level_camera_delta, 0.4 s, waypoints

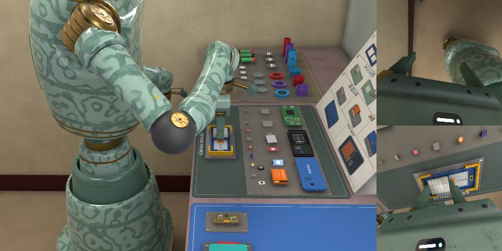R 67 599 981, -1 100 0, -5 0 -100, 47. L -129 863 1463, -1 100 -1, -3 -1 -100, 110. Base. Camera 1433, -2 51 86, 100 4 0

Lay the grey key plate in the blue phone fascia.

R500503501500500500497 L500500500 B500500500
